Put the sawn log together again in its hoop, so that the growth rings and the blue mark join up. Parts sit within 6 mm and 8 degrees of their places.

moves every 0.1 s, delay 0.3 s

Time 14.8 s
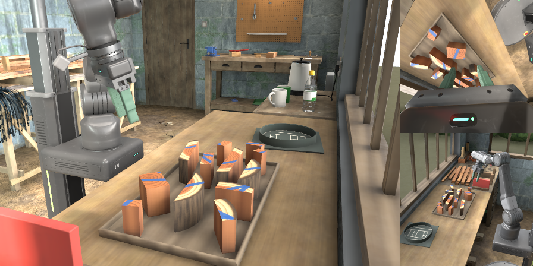C517 R462546429520597516439500579051e429466507

R507528467492473504500
R507526469492475502500
R505522474493479501500
R504516480494483501500
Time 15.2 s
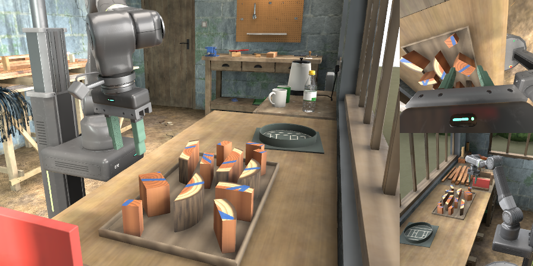C517 R465560414505599512411499546051e437478494

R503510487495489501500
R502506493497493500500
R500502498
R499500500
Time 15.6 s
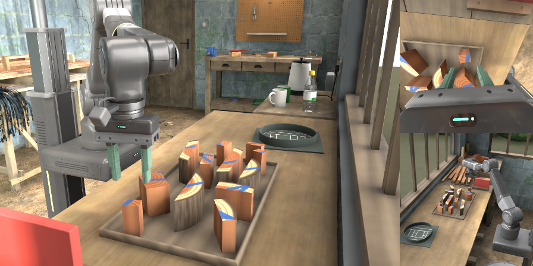C517 R468570402500600503401500516051e442487486

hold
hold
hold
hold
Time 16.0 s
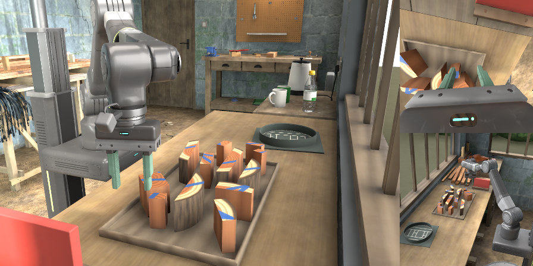C517 R468571400500600501400500510051e443488485

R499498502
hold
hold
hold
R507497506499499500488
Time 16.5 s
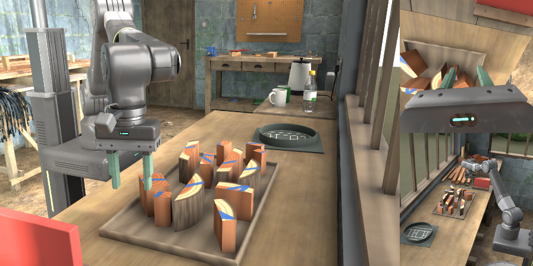C517 R468571400500600501400500510051e443488485

R515496512
R526497518500498500500
R531500521500497500500
R526501518500497500500
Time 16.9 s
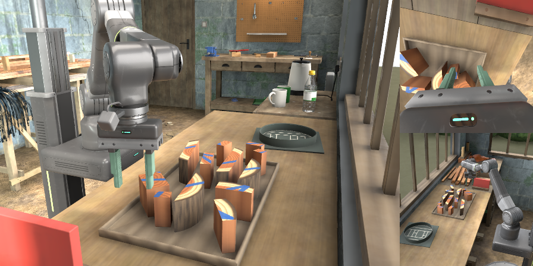C517 R470571401500600500400500509051e443487486

R516500512
R506499506
hold
hold
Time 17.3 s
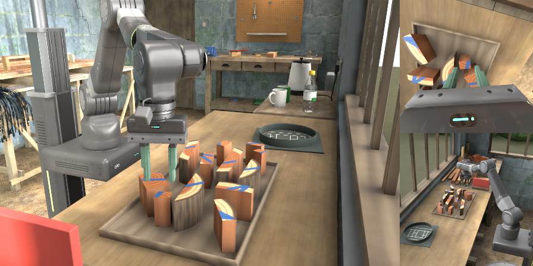C517 R481571408500600500400500505039e448486491

hold
R500509502
R500518502
R499523502
R499521502
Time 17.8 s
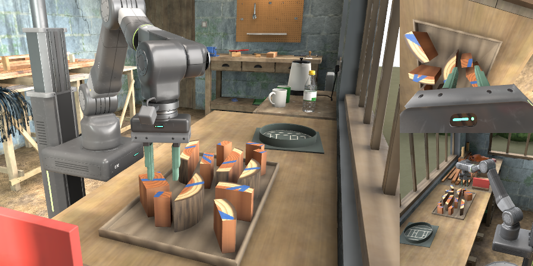C517 R482571409500600500400500506039e449485492

R499519502
R500515501
R500511501
R499507502
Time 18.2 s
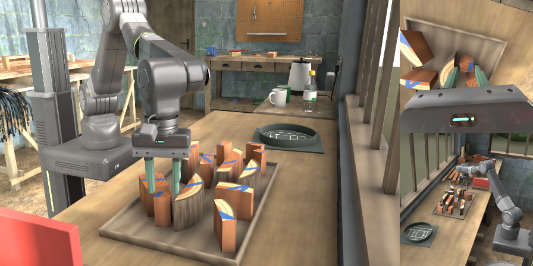C517 R482581410500600500400500506039e450488489

hold
hold
hold
R500499501500499500461
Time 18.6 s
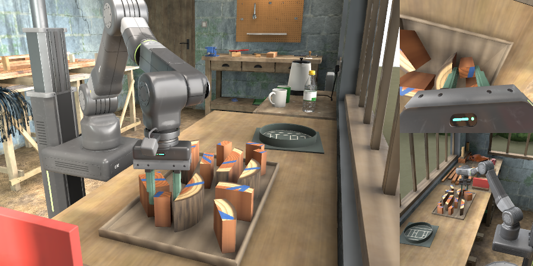C517 R482586410500600500400500506039e451489489

hold
R500499501500500500500
hold
R499499501
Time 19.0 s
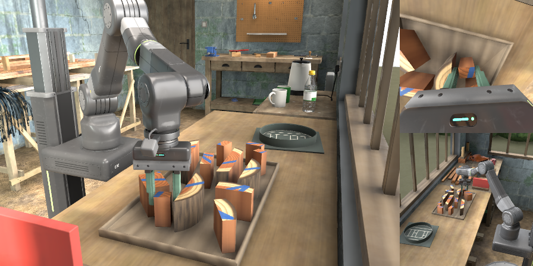C517 R482585410500600500400500505039e451489489

hold
R499494501
R500484501
R500472501
R499462501
R501457504500501500500
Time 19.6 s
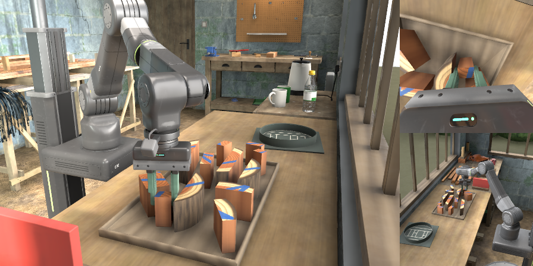C517 R482585410500600500400500505032e451489489

R505459508500503500500
R512466516500505500500
R518475526500509500500
R525484535500512500500
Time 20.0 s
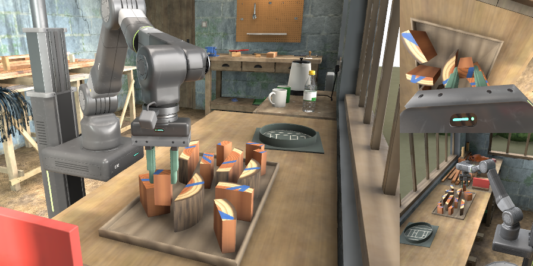C517 R482571410500600500400500506032e449485492

R530491542500515500500
R533496545500516500500
R534498546500516500500
R533499546500516500500
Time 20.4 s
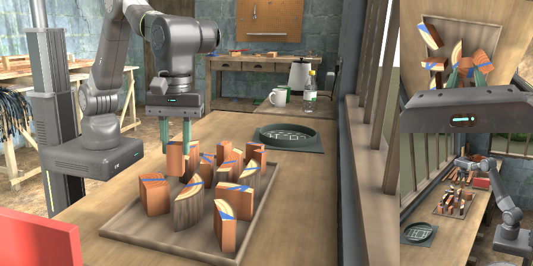C517 R490560420500600500402500518032e450479500

R533499545500516500500
R533499545500516500500
R533499545500516500500
R533499545500517499500
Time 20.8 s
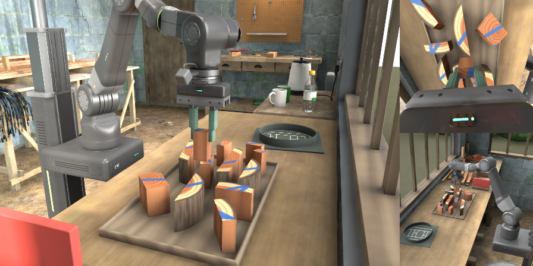C517 R504559439500600500409500541032e454474512

R534498545500517499500
R533499546501516500500
R533500546501516500500
R533500545500516500500
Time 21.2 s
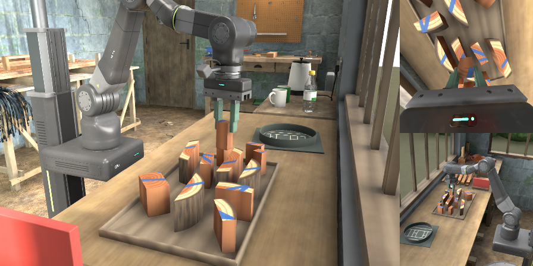C517 R519559458500600499421500562032e458471522

R534499544500516500500
R534499545500516499500
R533499545500516499500
R532499545500516500500
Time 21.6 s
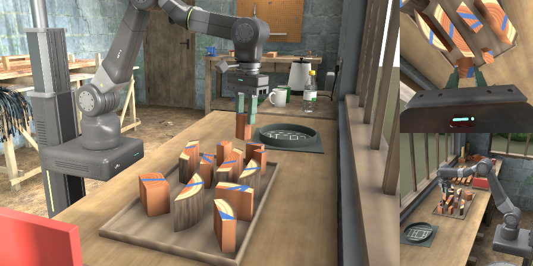C517 R535559479499600500440500580032e465472532

R533499544500517500500
R533499544500517500500
R533499544501516499500
R533500545501516499500
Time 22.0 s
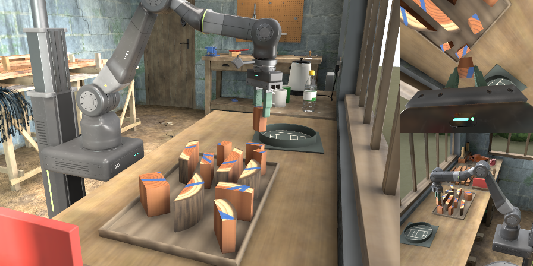C517 R548559496500600500458500591032e470474538

R533499545500516500500
R533501544500516500500
R533505544500516499500
R532508543500516499500
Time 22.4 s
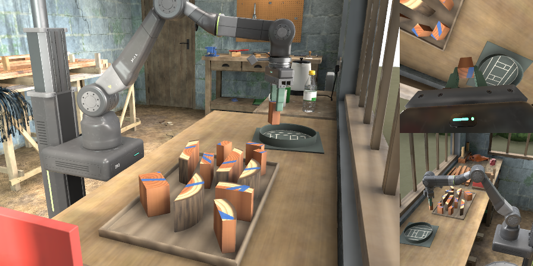C517 R562559515500600500482500598032e478479546

R530507541500515500500
R527506536501513500500
R522506529501511499500
R515505521500508499500
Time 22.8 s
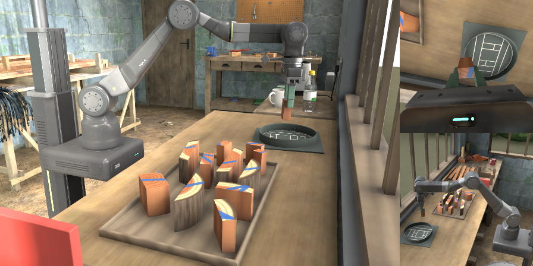C517 R577561534500600499506501600032e487488555

R509503513500505500500
R504501507500503500500
hold
hold
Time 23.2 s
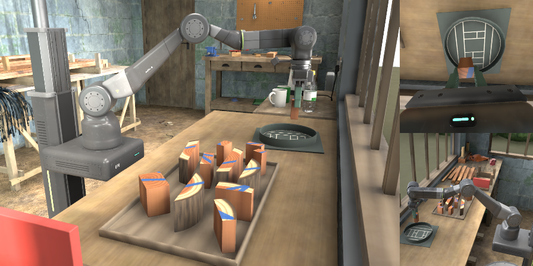C517 R587564547500600500522500598032e495498561

hold
hold
hold
hold
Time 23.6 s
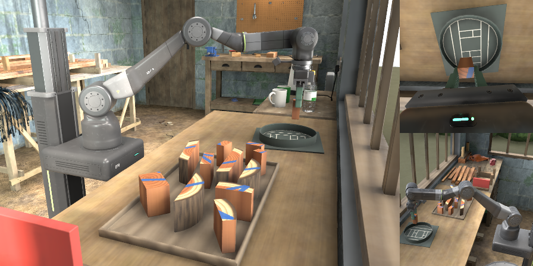C517 R588564549500600500525500597032e496500562

R498499498
R498500497
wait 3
R500505499
R501513499
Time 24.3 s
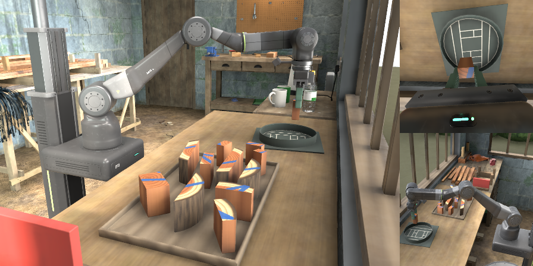C517 R588565549500600500525500597032e496500562

R500521499
R499525499
R498527499
R499525500
R499520500
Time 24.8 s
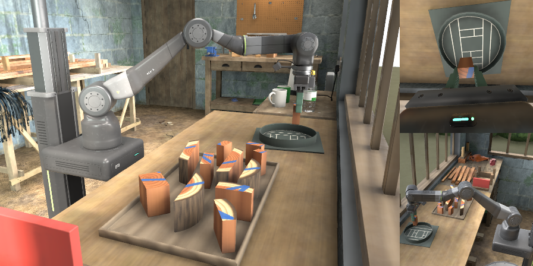C517 R589570549499600500525500597032e497501562

R499515500
R498509499
R498504499
hold
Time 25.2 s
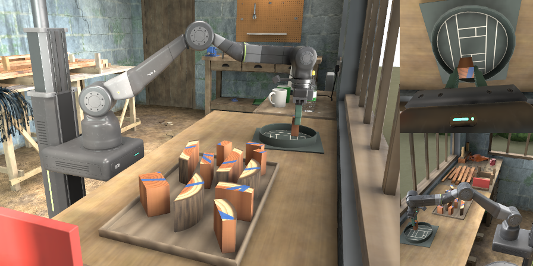C517 R589581549500600500525500597032e499504562

R499499500
hold
hold
R499501500
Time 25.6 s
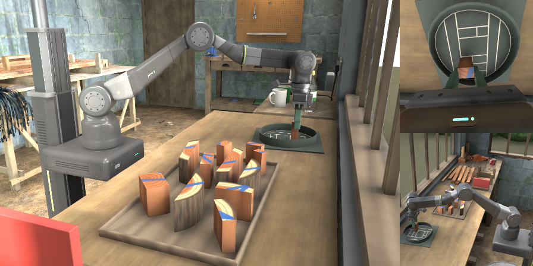C517 R588584548500600500525500597032e499504562

R499503501
R499504501
hold
hold
hold
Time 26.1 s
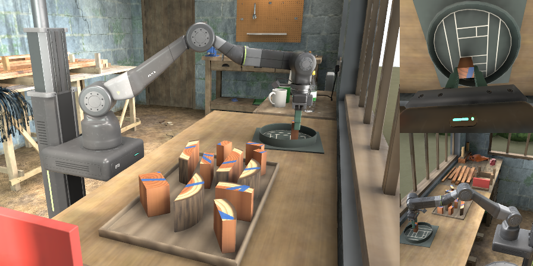C517 R589585549500600500525500597032e499505562

R499499499500500500511
hold
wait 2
R498492500
R498479500
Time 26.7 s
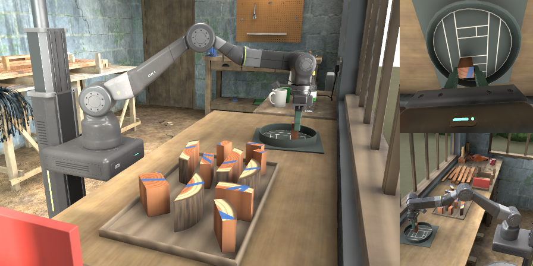C517 R589585549500600500525500597044e499505562

R496468498500499500500
R492463494501496501500
R484468488501493503500
R474479480501488506500
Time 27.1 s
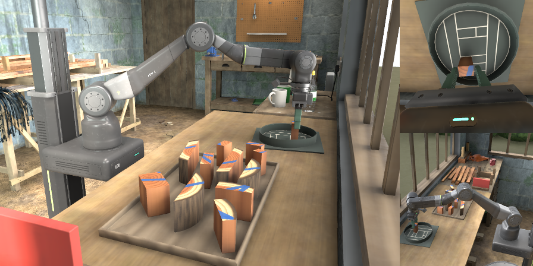C517 R588582549500600500525500597043e499504562

R465491473501484508500
R459496468501481510500
R455498465500480511500
R454499464499479511500
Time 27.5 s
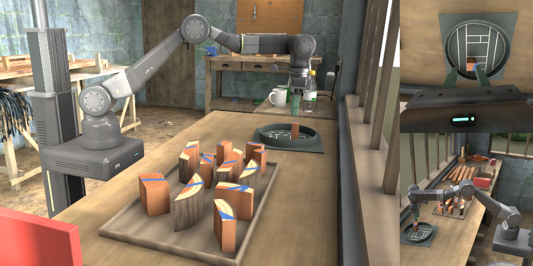C517 R582569544495600500514500599043e495497559

R454499464498479511500
R455498464497479511500
R455498463496479511500
R455498463495478510500
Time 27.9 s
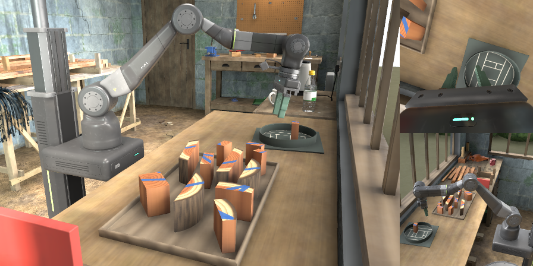C517 R564569530480598497485500599043e488489553

R456499462495478510500
R456500462494479510500
R458501462493480509500
R460501464493480507500
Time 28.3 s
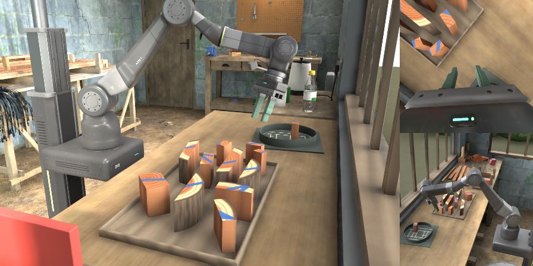C517 R546568514469594484455500589043e481482549

R465501469493482506500
R471500475494486505500
R480500482495490504500
R487500488497493502500
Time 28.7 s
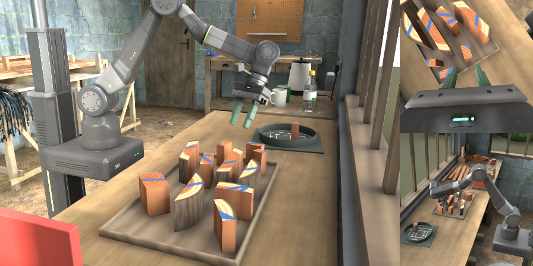C517 R528569498465587466430500572043e473475547

R493500494498496501500
hold
hold
hold
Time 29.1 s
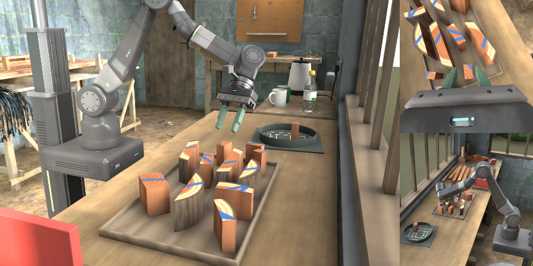C517 R518569489467582454419500558043e467471545

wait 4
R499500501
hold
hold
hold
R498509500
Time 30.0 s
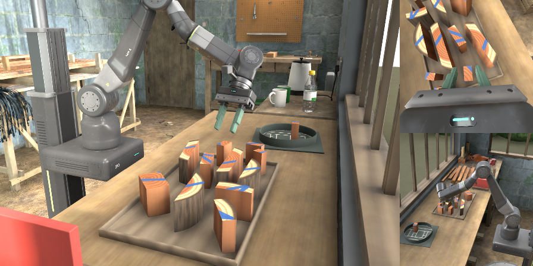C517 R518569489467582453419500558043e467471546

R497518500
R497523500
R498521500
R498519501
R499516501
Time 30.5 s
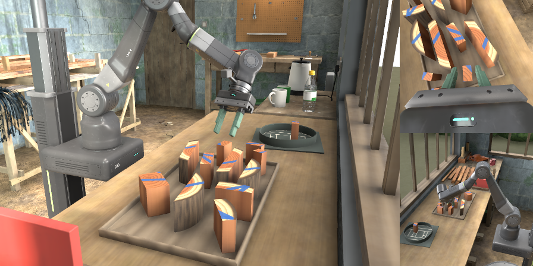C517 R518574489466582453419500558043e469472545

R499511500
R499507500
hold
hold
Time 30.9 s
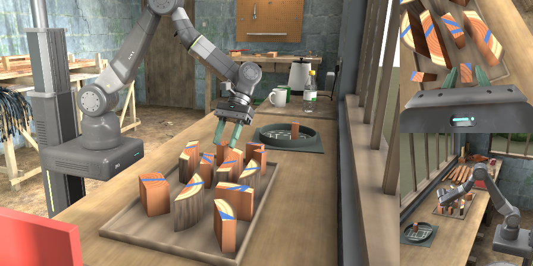C517 R517582489466582453419500558043e473475544

hold
R499499500500500500460
R499499500500500500460
R499500500500500500460
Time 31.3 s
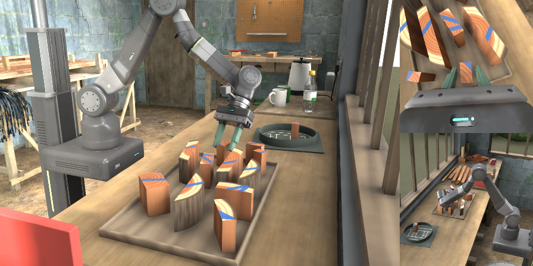C517 R517584489467582453419500558043e474476544

R499500500500500500471
hold
hold
R499494500
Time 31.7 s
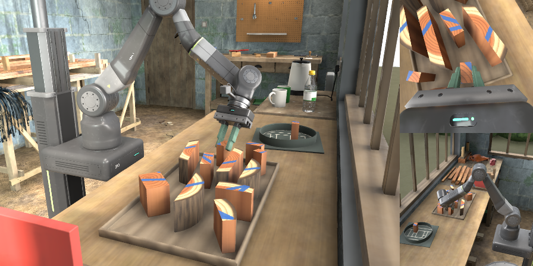C517 R517584489466582453419500558025e474476544

R499485500
R499473500
R500463501
R501458502500502500500
R503459504500505500500
R507466509501510499500
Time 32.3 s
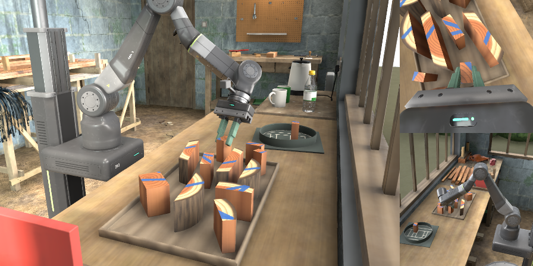C517 R517578489466582453419500558025e471473545

R512475515501516499500
R517483521502522498500
R521486525503527496500
R523489528504529493500
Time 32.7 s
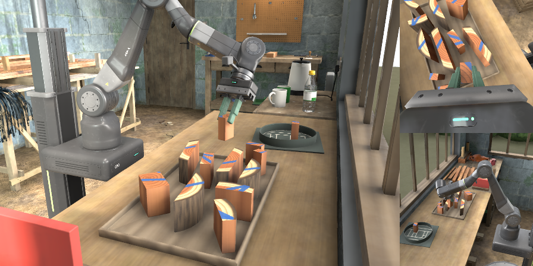C517 R519562491464582456423500564025e466470546

R525495529505530491500
R526499528505530490500
R526501527503529489500
R527501527502529489500
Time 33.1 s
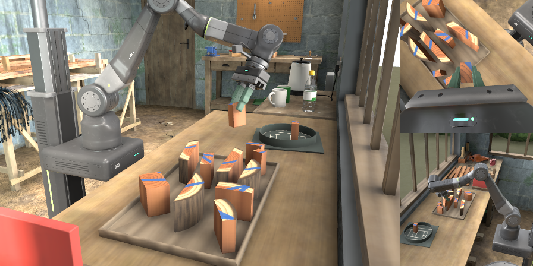C517 R528555501456586475452501588025e472474546

R527501527501530489500
R527501526500530491500
R527499525499530493500
R526499525499530496500
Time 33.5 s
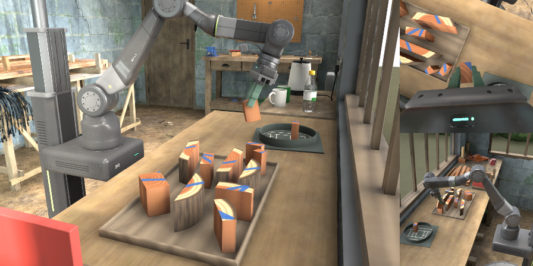C517 R540556514464593497493500600025e477478546

R526500526500529499500
R525500526501529501500
R525499526502530503500
R525498526505530505500
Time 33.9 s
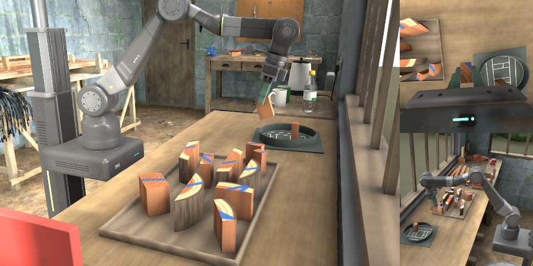C517 R551556525475596510537500593025e480481548

R525499527507530506500
R525499527509530505500
R525498527510529505500
R526500527510529504500
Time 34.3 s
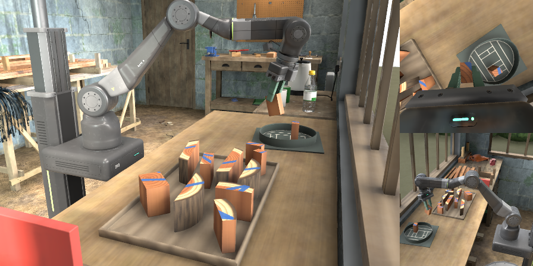C517 R563556536478595523573500569025e487488549

R528506527510530503500
R528510526510530501500
R527510523508528500500
R523509520505525499500
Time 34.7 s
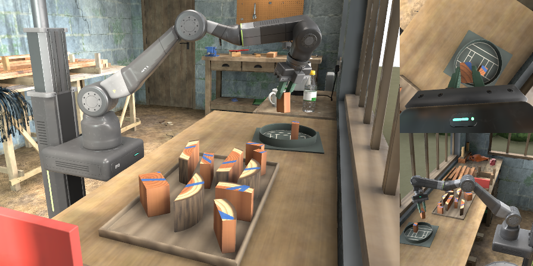C517 R574556548485589544595501532025e493496548

R519508516503521499500
R513507511501515499500
R508505506500509499500
R504503503500505499500
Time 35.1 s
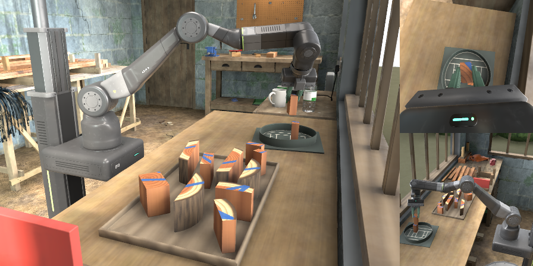C517 R586560558504583556600501492025e493496549

hold
hold
hold
hold
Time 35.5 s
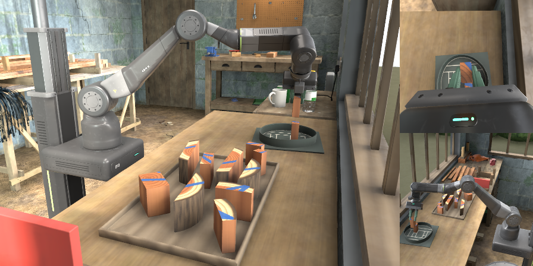C517 R590563562514582556597500476025e493495551

R499503500
R499508500
R499515500
R498520499
R498523499
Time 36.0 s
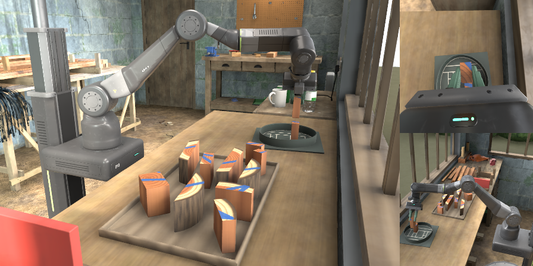C517 R590564562514582556597500476025e493495551

R499522498
R498521498
R498519498
R499517499
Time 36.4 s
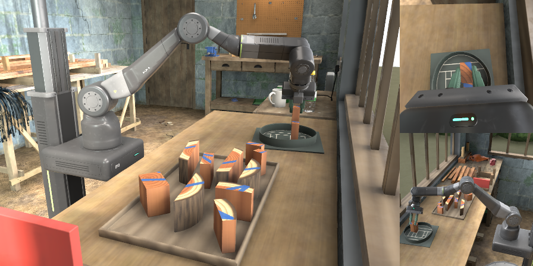C517 R590573562514582556597500476025e494497550

R499514499
R499510499
R498505500
R499502500
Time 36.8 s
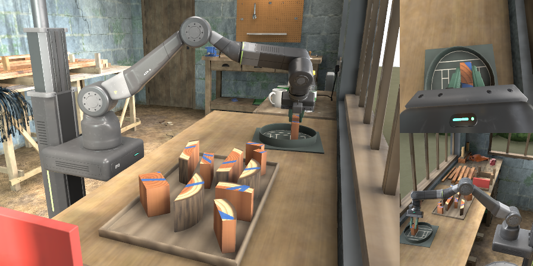C517 R590582561514582556597500476025e496500550

R499500500
hold
hold
R499500500500500500540
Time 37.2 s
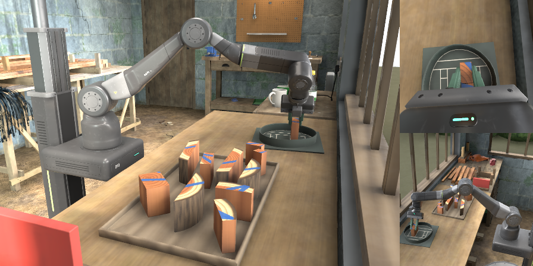C517 R590584561514582556597500476025e497501550

R499500500500500500540
R499500500500500500540
R499499500500500500540
R499498500500500500539
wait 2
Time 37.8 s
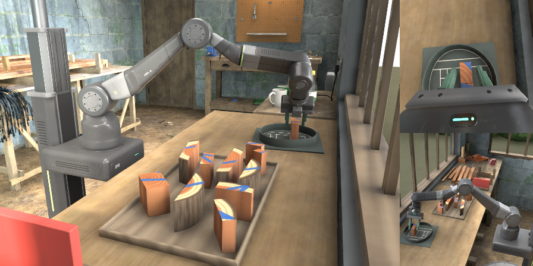C517 R590584561514582556597500476065e497501550

hold
R499492500
R499479500
R497468497499501500500
